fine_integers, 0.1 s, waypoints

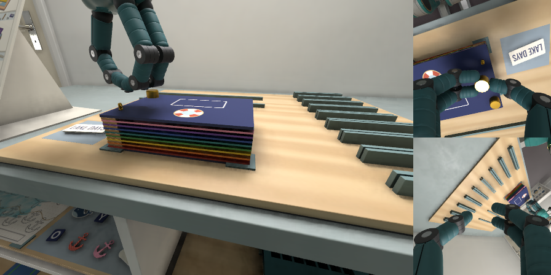R 517 -361 1016, -6 59 -80, -73 52 44, 27, tips 0 -23 145, 12 22 146, -12 21 146. L 382 169 857, 1 0 -100, 33 94 0, 11, tips 0 17 130, 12 -11 130, -12 -12 130. Base. Head 13 25. Camera 179 21 896, 88 21 -42, 23 -97 0
51682,-36092,101626,-11411,25669,8846,2721,0,-2279,14527,1151,2159,14639,-1152,2145,14623,38151,16948,85743,5284,30887,-19,1076,0,1655,12963,1152,-1107,13005,-1151,-1155,13042,0,0,0,2321,4341

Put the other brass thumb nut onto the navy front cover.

51677,-36087,101639,-11428,25619,8904,2682,0,-2290,14502,1152,2168,14634,-1151,2153,14617,37900,16875,85732,5282,30951,-66,0,0,1382,12805,1152,-885,12909,-1151,-928,12909,1,1,3,2351,4322
